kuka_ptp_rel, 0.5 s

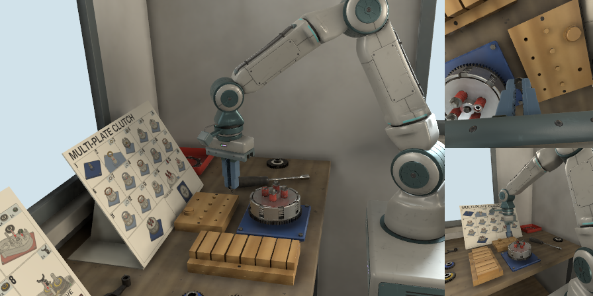R joints 23 20 41 109 -16 57 -47, 502 83 929, 0 -1 -100, 95 -31 0, 9. Torso joints 413. Base. Camera 230 1056 1402, 27 -90 -35, -96 -26 -6

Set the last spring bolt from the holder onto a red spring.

PTP_REL {A1 18.58, A2 -8.01, A3 16.88, A4 7.60, A5 4.16, A6 0.20, A7 -60.94}
GRIP(0.0)
